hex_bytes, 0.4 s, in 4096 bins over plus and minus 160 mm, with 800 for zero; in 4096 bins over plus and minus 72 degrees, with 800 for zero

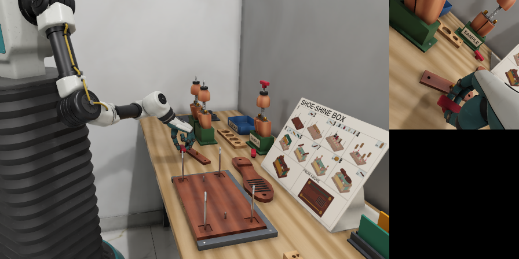R -51 481 1173, 0 100 0, 96 0 30, 15, tips 15 32 124, 24 62 126, 6 62 125, -10 40 60, -21 40 54. Base. Camera 536, 0 33 94, 100 1 0

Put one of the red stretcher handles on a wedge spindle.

7FC800799800800800FEF80080080080080080080080080080180B7E67FA8107E2800800800
